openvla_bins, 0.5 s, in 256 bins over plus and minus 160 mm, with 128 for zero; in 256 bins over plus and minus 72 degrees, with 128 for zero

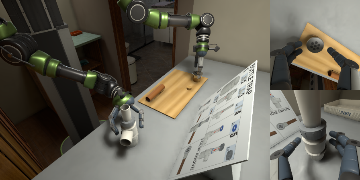R -24 139 592, 21 80 -55, -98 19 -10, 77, tips 0 -48 145, 12 46 146, -12 47 146. L 352 -118 880, 9 80 59, -24 59 -77, 68, tips 0 43 145, 12 -42 147, -12 -43 147. Base. Camera 544, -10 -80 -59

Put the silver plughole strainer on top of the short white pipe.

128 128 128 128 128 128 156 128 128 128 128 128 128 128 128 128 128 141 136 128 128 128 139 128 128 128 128 128 128 128 128 128 128 128 128
